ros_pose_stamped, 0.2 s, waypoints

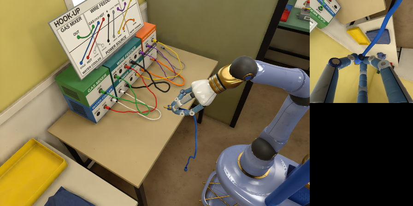R 412 233 1314, 63 44 -64, -57 82 0, 9, tips 0 -18 149, 6 8 146, -4 9 146. Base. Camera 207 668 1911, 36 -54 -76, -85 -52 -4
pose: {position: {x: 0.4118, y: 0.2334, z: 1.3143}, orientation: {x: -0.272, y: 0.864, z: 0.125, w: 0.404}}
gripper: {position: 0.0091}
thumb: {thumb_x: 0.0000, thumb_y: -0.0180, thumb_z: 0.1489}
index: {index_x: 0.0061, index_y: 0.0081, index_z: 0.1461}
middle: {middle_x: -0.0039, middle_y: 0.0086, middle_z: 0.1459}
base: {forward: 0.0000, left: 0.0000, turn_left: 0.000}

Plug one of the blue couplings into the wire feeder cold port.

pose: {position: {x: 0.4116, y: 0.2333, z: 1.3149}, orientation: {x: -0.272, y: 0.865, z: 0.125, w: 0.403}}
gripper: {position: 0.0416}
thumb: {thumb_x: 0.0000, thumb_y: 0.0194, thumb_z: 0.1247}
index: {index_x: -0.0269, index_y: -0.0219, index_z: 0.1061}
middle: {middle_x: 0.0280, middle_y: -0.0169, middle_z: 0.1097}
